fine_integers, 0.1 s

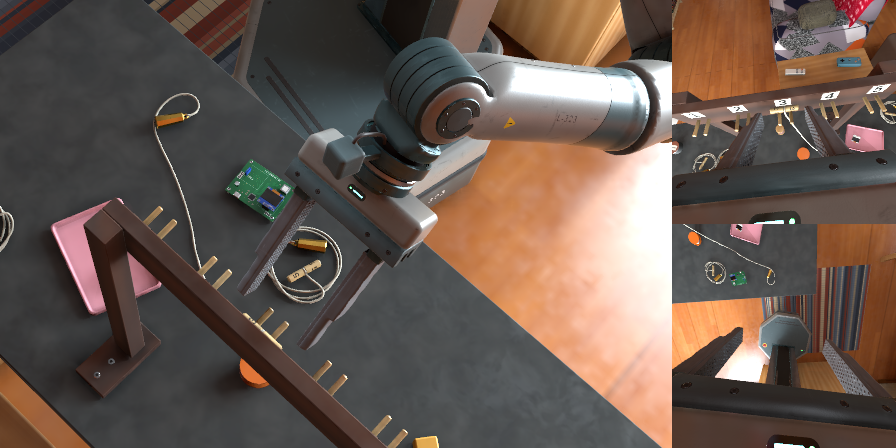R 437 72 575, 0 0 -100, 0 -100 0, 128. L 693 577 379, 65 14 -75, 21 -98 0, 66. Camera 927 816 1322, -32 -27 -91, -81 58 11
43730,7201,57451,31393,2,-45,12800,69315,57661,37898,-28512,-3050,-10819,6605

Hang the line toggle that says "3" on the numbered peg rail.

43671,7190,57474,31404,0,-18,12800,64877,56790,40003,-28955,-3084,-9748,6605
